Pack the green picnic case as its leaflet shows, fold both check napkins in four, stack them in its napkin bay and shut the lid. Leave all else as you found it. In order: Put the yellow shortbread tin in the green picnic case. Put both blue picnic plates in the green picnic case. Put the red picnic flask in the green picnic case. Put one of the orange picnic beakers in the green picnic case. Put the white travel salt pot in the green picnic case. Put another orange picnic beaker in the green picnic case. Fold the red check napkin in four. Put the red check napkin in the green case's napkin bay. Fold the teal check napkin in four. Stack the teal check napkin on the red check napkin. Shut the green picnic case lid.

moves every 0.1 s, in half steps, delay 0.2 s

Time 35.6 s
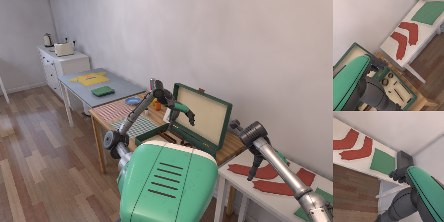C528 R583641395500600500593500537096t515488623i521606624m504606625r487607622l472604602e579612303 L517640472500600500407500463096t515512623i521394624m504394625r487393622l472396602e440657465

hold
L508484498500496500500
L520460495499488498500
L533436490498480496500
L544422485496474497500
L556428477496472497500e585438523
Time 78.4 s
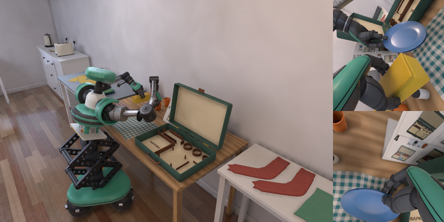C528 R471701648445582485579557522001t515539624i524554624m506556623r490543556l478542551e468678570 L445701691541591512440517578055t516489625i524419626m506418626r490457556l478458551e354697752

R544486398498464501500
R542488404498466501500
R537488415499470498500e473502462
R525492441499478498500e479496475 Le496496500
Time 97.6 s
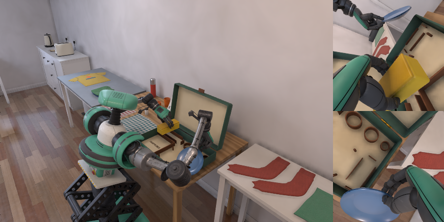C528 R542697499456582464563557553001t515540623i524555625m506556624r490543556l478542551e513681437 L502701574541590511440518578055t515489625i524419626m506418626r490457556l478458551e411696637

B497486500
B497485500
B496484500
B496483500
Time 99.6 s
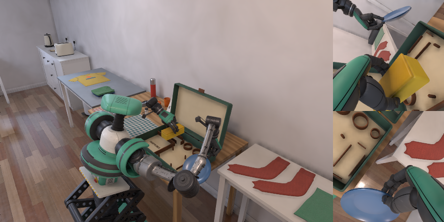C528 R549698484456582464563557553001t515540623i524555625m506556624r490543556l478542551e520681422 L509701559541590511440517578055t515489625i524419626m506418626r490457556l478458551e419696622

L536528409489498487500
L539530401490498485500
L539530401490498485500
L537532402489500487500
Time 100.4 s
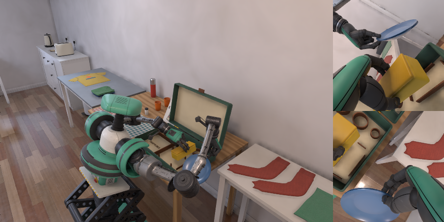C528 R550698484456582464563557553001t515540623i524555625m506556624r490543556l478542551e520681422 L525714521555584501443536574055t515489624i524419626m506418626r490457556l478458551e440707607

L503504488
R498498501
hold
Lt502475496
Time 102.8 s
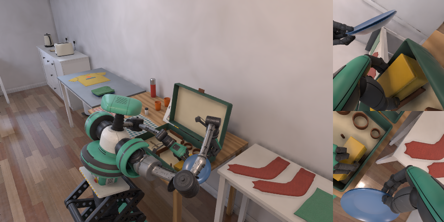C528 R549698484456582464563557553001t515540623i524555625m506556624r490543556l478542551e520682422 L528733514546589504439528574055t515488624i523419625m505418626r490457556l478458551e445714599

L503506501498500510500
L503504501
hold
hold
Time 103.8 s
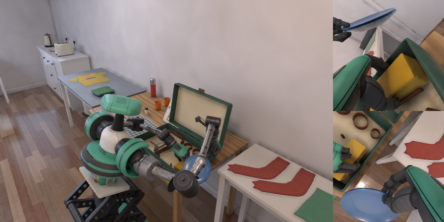C528 R549698484456582464563557553001t515540623i524555625m506556624r490543556l478542551e520681422 L528735514539592503438524574057t514490624i524418625m505417626r490457556l478458551e446713598

Lt500504500i500496500m500496500r500501501l500501501
Lr500500503
Lm501497499r500501504l501502505
Lt501500500r500501503l501501504
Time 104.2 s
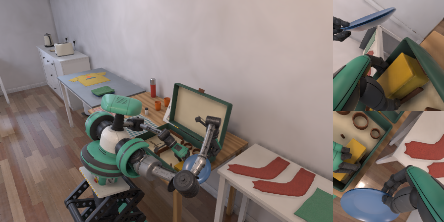C528 R549698484456582464563557553001t515540623i524555625m506556624r490543556l478542551e520681422 L529735515539592503438524574063t514492624i524415625m505414626r490457556l478459551e446714598

L499496498r500502506
L496480502l501502503
L495458504r500501504l501501503
L493442508m500501500r500500502
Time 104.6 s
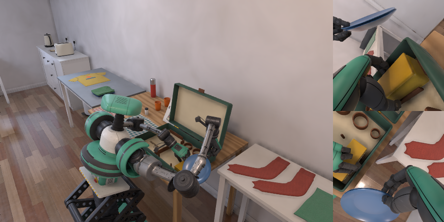C528 R549698484456582464563557553001t515540623i524555625m506556624r490543556l478542551e520681422 L529735515539592503438524574067t515494624i524413625m506412625r490459561l479460555e446714598

R497498504 L490438512t500503500i500497500m500498500
R488500526 L484442530495494498500t500509500i500492500m500493500r500500501l500500501e485478528
R478504555 L479450553487486495500i500492500m500492500l500500501e463492543
R469506582 L474462575480480492500
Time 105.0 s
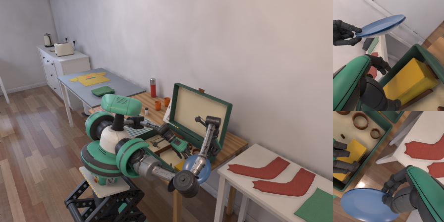C528 R549698484456582464563557553001t515540623i524555625m506556624r490543556l478542551e520681422 L527724516539592503438525574068t515494624i524412625m506411625r490459565l479461558e447709599

R462506596 L471476587477478489500
R459506602t504526487 L472482589477476489500
R460508604 L472484589477474489500
R461508602500502500500e531478574 L474484588475474490500
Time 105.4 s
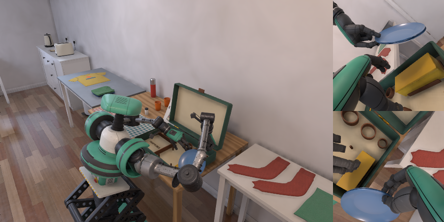C528 R544699499456582464563557553001t515540623i524555625m506556624r490543556l478542551e525679430 L522716530545589497431537562084t515503624i524404625m506404625r490460566l479461559e435711609

R461508602 L474484588475476490500
R461508602 L474484588477476489500
R461510602 L474486588477474489500
R461510602i497490496m499490495 L477486589477474489500
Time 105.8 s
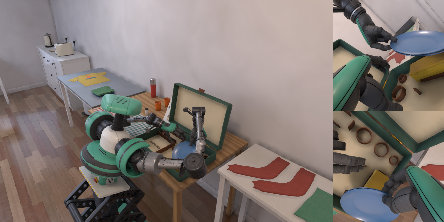C528 R535701521456582464564557552001t515540623i524555625m506556624r490543556l478542551e532675445 L517712548553584490425552540084t515503624i524404625m506404625r490460566l479461559e416717617

R461512599e508486590 L476486587475474490500e414500511
R469514586e503488579 L476486587475474490500e417496507
R475512568e499494563 L476486587477476489500e420498501
R487508537e499498534 L476484587477476489500
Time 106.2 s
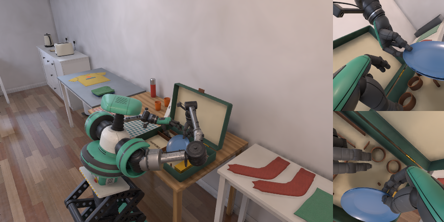C528 R527704542456582463563557552001t515540623i523555625m506556624r490543556l478542551e535673464 L512709567562577487424563516084t515503624i524404625m506404625r490460566l479461559e397719619

R496502511501502502500 L476484587477474489500
L476486587477474489500
L476486587475474490500
R500498500 L477486589475474490500
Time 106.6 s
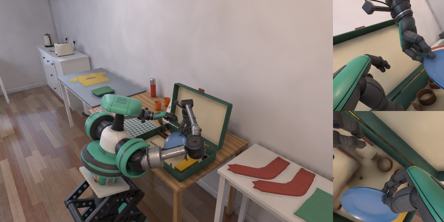C528 R523706552456582464564557552001t515540623i523555625m506556623r490543556l478542551e535672473 L507706586571570486429570491084t515503624i524404625m506404625r490460566l479461559e381719619

L476486587477474489500
Rt504525488 L479488579480476490500
L481490567483480493500
L491494540489488496500
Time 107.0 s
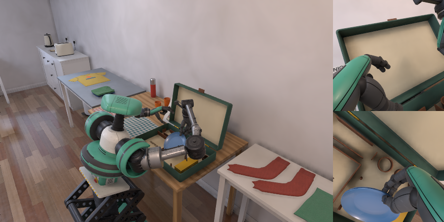C528 R524706551455582464564557552001t515540623i523555625m506556623r490543556l478542551e535672472 L502703602577562488437572469084t515503624i524404625m506404625r490460566l479461559e370719616

hold
L500500500
Rt503525488
hold
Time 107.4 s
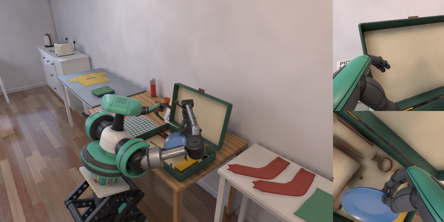C528 R524706551455582464564557552001t516540623i523555625m506556623r490543556l478542551e535672472 L499701614581558491445570455084t515503624i524404625m506404625r490460566l479461559e367720614

R497500499
R494518496
R490536494
R488546493497500499500
R488546493
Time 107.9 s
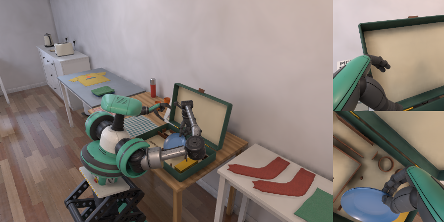C528 R523709551455582464564557552001t515540623i523555625m506556623r490543556l478542551e535673472 L499701613581558491445570455084t515503624i524404625m506404625r490460566l479461559e367720614

R491542495
R494536496
R497532499
R500530500
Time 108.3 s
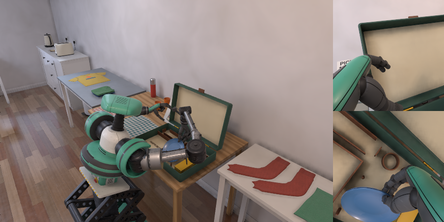C528 R521718550456582463564557551001t515540623i523555625m506556623r490543556l478542551e536677470 L499701613581558491445570455084t515503624i524404625m506404625r490460566l479461559e367720614

R503532501t503525488
R505532502m499491496
R504532503e500506500
R504532503
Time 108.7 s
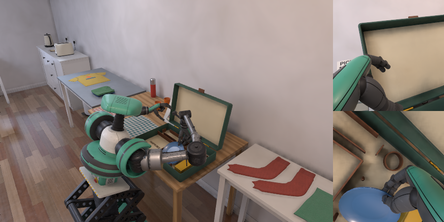C528 R521725550456582463564557551000t515540623i523555625m506556623r490543556l478542551e536680470 L499701613581558491445570455084t515503624i524404625m506404625r490460566l479461559e367720614

R504530503i498488495m500490495
R503532501t502523489
R503530501
R500528500
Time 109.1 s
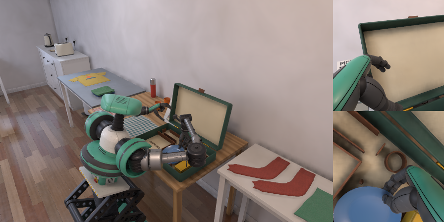C528 R522732551456582463564558551000t516542623i523556625m506556624r490543556l478542551e536682470 L499701613581558491445570455084t515503624i524404625m506404625r490460566l479461559e367720614

R500526500
R500522500t502521490m499488494
R500512500
Rt502522490
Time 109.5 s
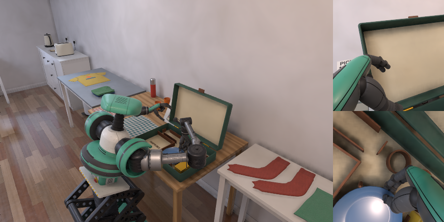C528 R522738551456582463564558551000t515542623i523557625m506557624r490543556l478542551e537684470 L499701613581558491445570455084t515503624i524404625m506404625r490460566l479461559e367720614

L501500502
hold
Rt501517493i499490496m500491495
Rt500506498i500497499m500497499
Rt500499500i500501500m500501500
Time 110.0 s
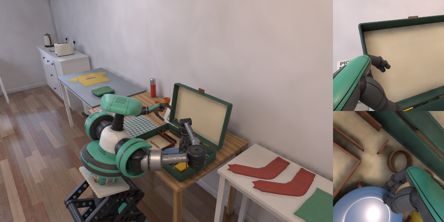C528 R522739551456582463564558551000t515542623i523557625m506557624r490543556l478542551e537685470 L499701613581558491445570455084t515503624i524404625m506404625r490460566l479461559e367720614

Rt500499500i499501500
Rt500499500i499502500m500501500
Rt500498500i500502500m500502500
Rt500495500i500504500m500505500r500499501l500499501
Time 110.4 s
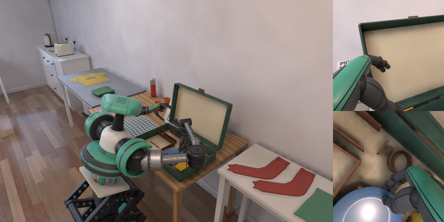C528 R522739551456582463564558551005t515539623i523559626m506559625r490543556l478542551e537685470 L499701614581558491445570455084t515503624i524404625m506404625r490460566l479461559e367720614

Rt500493501i500504500m500505500r500500503
R500500500t500494501m500504500r500499505l500498505
Rt500496501r500497505l501499504
R503500501i501500500m501503500r500498505l501498504
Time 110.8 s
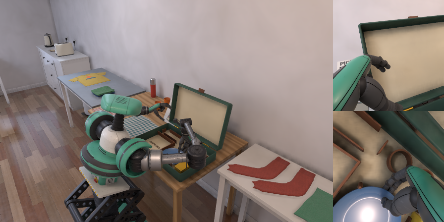C528 R522739551456582463564557551013t515535623i523562626m506562625r490543557l478541552e537685470 L499701613581558491445570455084t515503624i524404625m506404625r490460566l479461559e367720614

R511498508r500500503l501499504
R519490515r500501503
R517468516t500499500m501505501r500500502
R510444515t500497500i500502500m501510502
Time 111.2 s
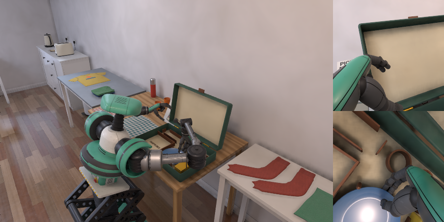C528 R523739551456582463564558551016t515531624i524563626m506561624r490541564l479539558e537685470 L499701613581558491445570455084t515503624i524404625m506404625r490460566l479461559e367720614

R503432505504498498500t500492500i500508500m501512501r500499501l500500501e498468496
R495428494510500493500t500487500i500513500m500512500
R488432479520502486500t500483500i500516500m499514500
R478438468526502481500t500482500i500517500m499515500
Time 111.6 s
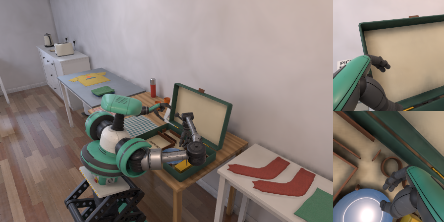C528 R525728553457583465565555552029t515526624i524568626m507572626r490540565l479539559e536681472 L499701614581558491445570455084t515503624i524404625m506404625r490460566l479461559e367720614

R474446464530502479500t500482500i500517500m500516500
R474454464527502482500t500487500i500513500
R482472477517502489500
R494490492
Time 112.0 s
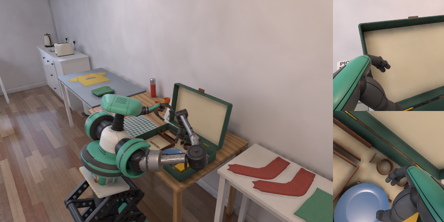C528 R522717548467592480571538559066t514507625i524587626m506589626r490540566l479539560e535677460 L499701613581558491445570455084t515503624i524404625m506404625r490460566l479461559e367720614

hold
hold
hold
B501504500
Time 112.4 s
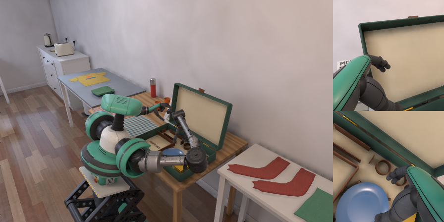C528 R520713546472595488573530561080t514499624i524594626m507594626r490540566l479539560e535677454 L499701614581558491445570455084t515503624i524404625m506404625r490460566l479461559e367720614

B502510500
B504518500
B506526500
B508533499
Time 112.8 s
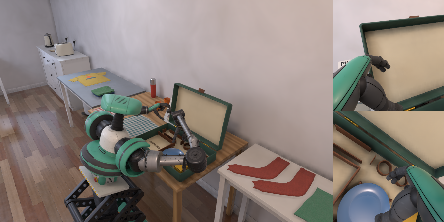C528 R519713548471595488573530561080t514499624i524594626m507594626r490540566l479539560e534677456 L498701615581558491445570455084t515503624i524404625m506404625r490460566l479461559e366720616

B510540499
B512546499
B513552499
B514557499
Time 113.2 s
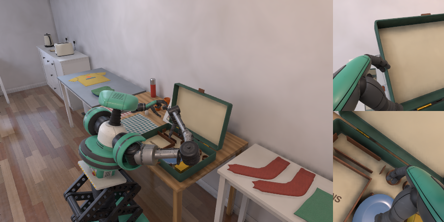C528 R512713561471595488573530561080t514499624i524594626m507594626r490540566l479539560e528677468 L492701629581558491445570455084t515503624i524404625m506404625r490460566l479461559e360720628

B515562500
B516565500
B516568499
B517571498
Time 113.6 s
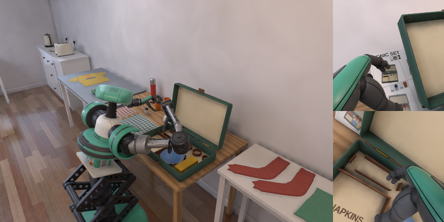C528 R502713584471595488574530561080t514499624i524594626m507594626r490540566l479539560e517677489 L481701652581558491445570455084t515503624i524404625m506404625r490460566l479461559e350720650

B517572499
B518572499
B517572499
B517571499
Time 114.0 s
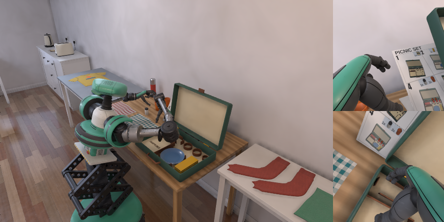C528 R488713611471595488574530560080t514499624i524594626m507594626r490540566l479539560e504677516 L468701679581558490445570455084t515503624i524404625m506404625r490460566l479461559e338720677

B516569499
B516566499
B515562499
B514557500
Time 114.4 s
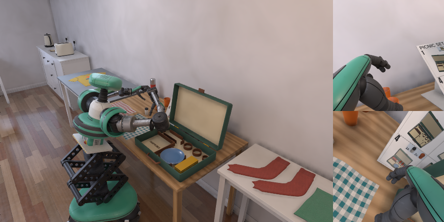C528 R476713638471595488574530560080t514499624i524594626m507594626r490540566l479539560e491677543 L455701706581558490445570456084t515503624i524404625m506404625r490460566l479461559e325720705

B513552500
B511547499
B510540499
B508533500
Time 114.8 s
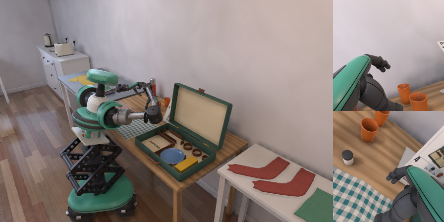C528 R465713660471595488574530560080t514499624i524594626m507594626r490540566l479539560e480677566 L445701728581558490445570456084t515503624i524404625m506404625r490460566l479461559e314720727

B506526500
B504519499
B503511500
hold
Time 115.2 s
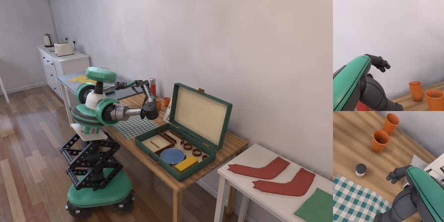C528 R460714672471595488574530560080t514499624i524594626m507594626r490540566l479539560e474677579 L440701740581558490444570456084t515503624i524404625m506404625r490460566l479461559e308720741

hold
hold
hold
hold
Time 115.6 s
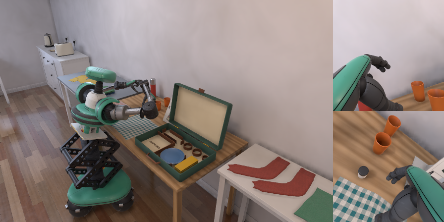C528 R459713674471595488574530560080t514499624i524594626m507594626r490540566l479539560e472677582 L439701742581558490444570456084t515503624i524404625m506404625r490460566l479461559e307720744

hold
hold
hold
Le495478507
